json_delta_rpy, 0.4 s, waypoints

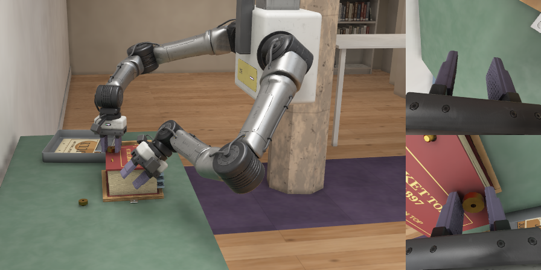R 518 -82 921, 0 0 -100, 94 -33 0, 33. L 476 159 905, 72 4 -69, -68 -12 -72, 42. Base. Camera 607 1696 1519, -21 -93 -30, -98 21 2

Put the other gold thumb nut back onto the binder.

{"right": {"position": {"x": 0.0, "y": 0.3, "z": 0.0}, "rotation": {"roll": -0.1, "pitch": -0.4, "yaw": 52.4}}, "left": {"position": {"x": 90.3, "y": 6.3, "z": 0.3}, "rotation": {"roll": -1.6, "pitch": 18.0, "yaw": 2.6}}, "base": {"forward": 0.0, "left": 0.2, "turn_left": 0.0}}
